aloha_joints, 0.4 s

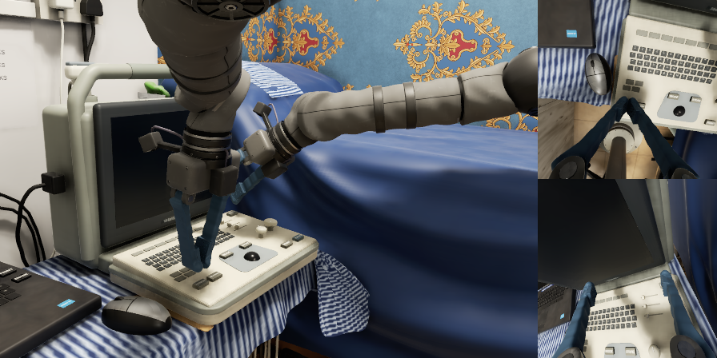R joints 61 8 -68 43 59 -34 46, 827 -29 812, 69 35 -64, 15 -93 -35, 124. L joints 78 19 -102 61 -121 79 -148, 663 140 778, 11 2 -99, 15 -99 0, 0. Camera 181 512 1064, 66 -71 -26, -72 -69 4
[1.361, 0.329, -1.772, 1.064, -2.107, 1.386, -2.584, 0.00, 1.059, 0.140, -1.186, 0.742, 1.024, -0.597, 0.796, 1.00]

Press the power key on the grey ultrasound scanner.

[1.361, 0.330, -1.773, 1.064, -2.107, 1.386, -2.584, 0.00, 1.053, 0.099, -1.187, 0.653, 1.017, -0.520, 0.749, 1.00]
